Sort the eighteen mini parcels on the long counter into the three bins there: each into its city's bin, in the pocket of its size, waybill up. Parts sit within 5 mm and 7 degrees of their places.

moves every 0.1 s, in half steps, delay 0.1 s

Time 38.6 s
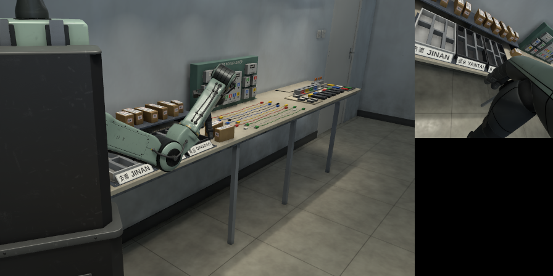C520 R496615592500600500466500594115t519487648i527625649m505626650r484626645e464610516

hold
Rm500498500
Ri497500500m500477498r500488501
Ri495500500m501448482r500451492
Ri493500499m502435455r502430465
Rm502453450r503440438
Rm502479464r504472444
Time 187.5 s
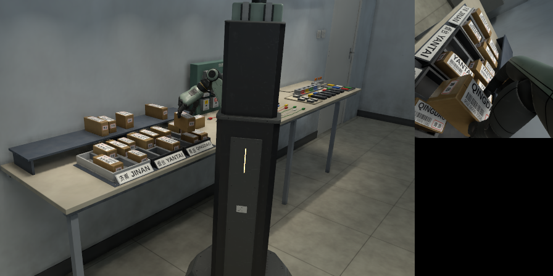C520 R469640727470588537424501435034t519519649i519590650m508554576r487551567e545643676

R478546463497474501500
R487550478499484502500
R495544492
R499528497
R501510498
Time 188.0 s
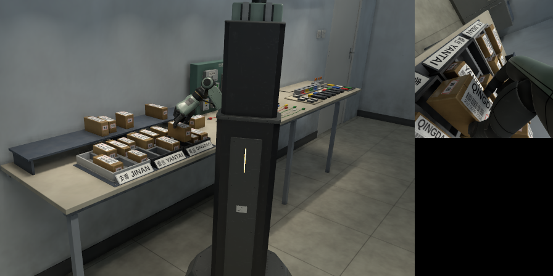C520 R464652720464588531435500424034t519519649i519590650m508554576r487551567e547643672

hold
hold
R498508499498498499500
R498516499
R498520499
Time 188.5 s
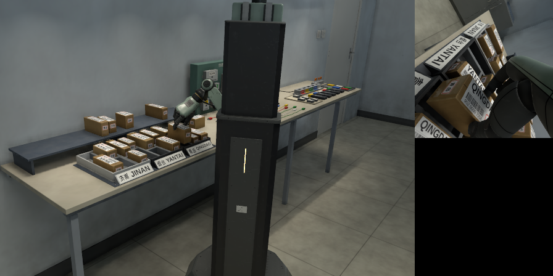C520 R464654720464588530435499424034t519519649i519590650m508554576r487551567e548643671

R500518500
R503516497
R506518496501500498500
R500526500498498495500
R494534504496500494500
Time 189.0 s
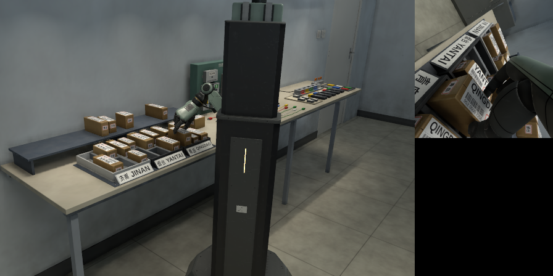C520 R464660719465589529436500423034t519519649i519590650m508554576r487551567e549644669

R493534506494500493500
R496526505495500496500
R497514501
R500504500
hold
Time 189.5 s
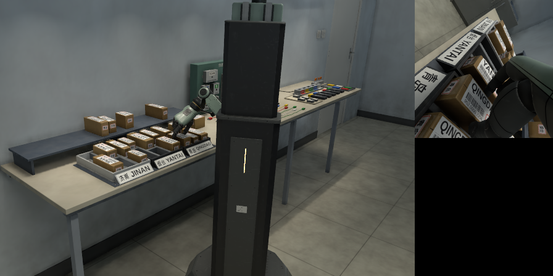C520 R463666720468591526435499424034t519519649i519590650m508554576r487551567e548644670

hold
Rt500508499i501492499
R500498500t500503500i500497500
Rt500499500i500501500
R500494500
R500482500t500499500i500501500
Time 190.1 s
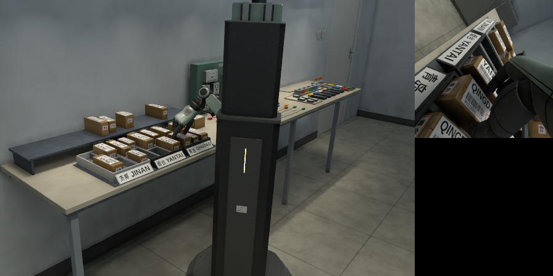C520 R463666720468591526435500424036t519518649i519591650m508554576r487551567e548644670

R502472507t500499500
R506470528t500497500i500503500
R510476551t500494500i500507500m500499504r500499504
R515484577501500503500t500492500i500510500m500498508r500497507
R519492595503500503500t501490500i501511500m500498509r500497508
